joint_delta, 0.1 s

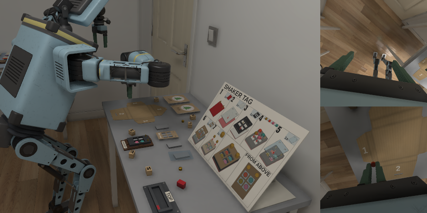R joints 119 54 -92 136 87 -88 106, 363 -203 64, 0 1 -100, -41 -91 -1, 13. L joints 152 49 -99 106 -66 98 -122, 467 242 256, 0 0 -100, 0 -100 0, 110. Torso joints 358. Base. Camera -419 -1244 622, 63 64 -43, 72 -69 4

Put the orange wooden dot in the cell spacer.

R502597500491503496394487 L501500500500500501500500 B500500500
